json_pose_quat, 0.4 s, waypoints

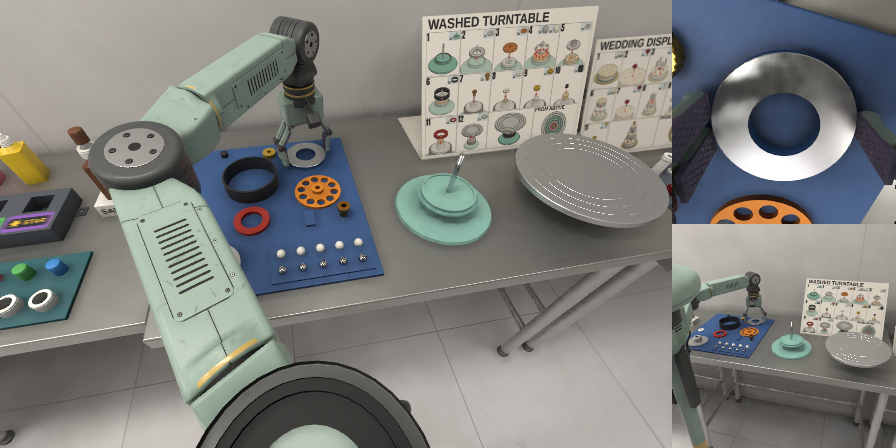R 847 -46 24, 0 0 -100, 26 -97 0, 95. Base. Head -10 50. Camera 232 -13 486, 63 -11 -77, -17 -99 0
{"arm": {"position": [0.847, -0.046, 0.024], "rotation": [0.001, 0.991, 0.131, 0.000], "gripper": 0.095}, "base": [0.000, 0.000, 0.000], "head": [-0.173, 0.874]}

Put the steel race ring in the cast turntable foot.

{"arm": {"gripper": 0.089}, "head": [-0.172, 0.872]}
